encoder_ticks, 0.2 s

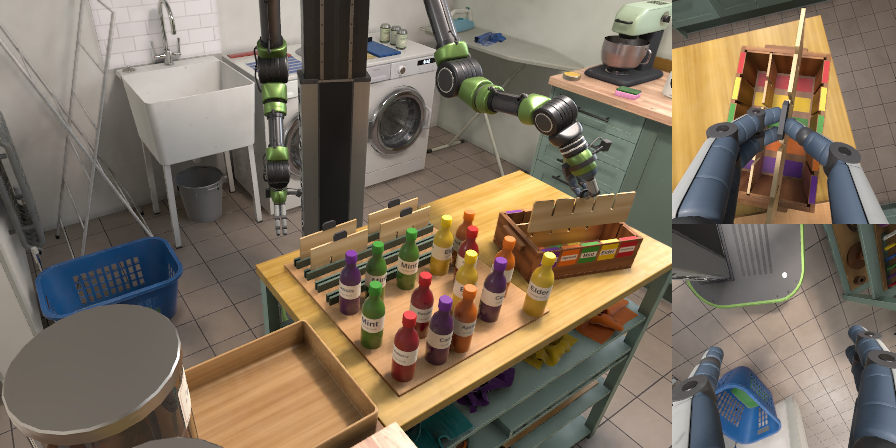R joints 3 -24 64 -2 -74 -1, 99 -224 696, 9 0 -100, 100 -1 9, 126, tips 0 -75 146, 12 74 147, -12 74 147. L joints 19 31 68 -18 -58 160, 651 529 1080, -16 49 -86, 99 13 -11, 0, tips 0 7 145, 12 -9 146, -12 -9 146. Torso joints 829. Base. Camera 1658 -284 1731, -82 14 -56, 16 99 1
2082,1772,2771,2030,1207,2031,126,0,-75,146,12,74,147,-12,74,147,2269,2397,2818,1841,1384,3863,0,0,7,145,12,-9,146,-12,-9,146,829,0,0,2048

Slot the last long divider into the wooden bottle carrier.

2083,1772,2771,2030,1207,2031,126,0,-75,146,12,74,147,-12,74,147,2267,2410,2789,1832,1385,3872,0,0,-12,134,12,8,137,-12,10,136,829,0,0,2048
